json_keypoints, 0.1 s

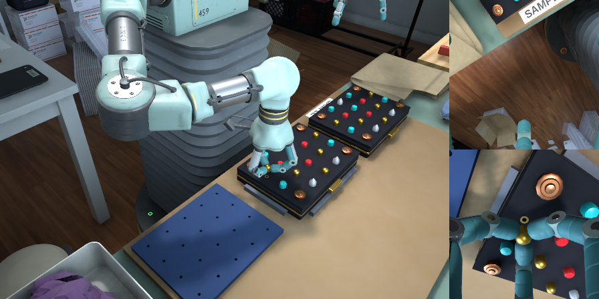R 443 -171 85, 0 0 -100, -1 100 0, 11, tips 0 -14 132, 11 6 132, -12 7 132. L 343 296 304, 0 0 -100, 0 -100 0, 142, tips 0 82 147, 71 -41 147, -71 -41 147. Base. Camera 796 -679 661, -53 55 -64, 72 70 1
{"right": {"points": [443.5, -171.1, 205.3, 443.6, -186.1, 85.3, 443.2, -155.5, 85.4], "thumb": [0.0, -13.6, 131.6], "index": [11.1, 6.0, 131.8], "middle": [-12.0, 6.6, 131.6]}, "left": {"points": [342.9, 295.9, 424.3, 342.7, 214.7, 304.4, 342.7, 376.8, 304.1], "thumb": [0.0, 82.0, 146.6], "index": [71.1, -41.1, 146.5], "middle": [-71.1, -41.0, 146.5]}, "base": [0.0, 0.0, 0.000]}

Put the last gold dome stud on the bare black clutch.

{"right": {"points": [443.1, -170.6, 189.1, 443.1, -180.3, 69.1, 442.8, -160.3, 69.2], "thumb": [0.0, -9.4, 129.3], "index": [6.0, 2.2, 127.9], "middle": [-5.6, 3.1, 127.4]}, "left": {"points": [343.0, 295.6, 424.3, 342.8, 214.5, 304.3, 342.7, 376.6, 304.3]}, "base": [0.0, 0.1, 0.000]}
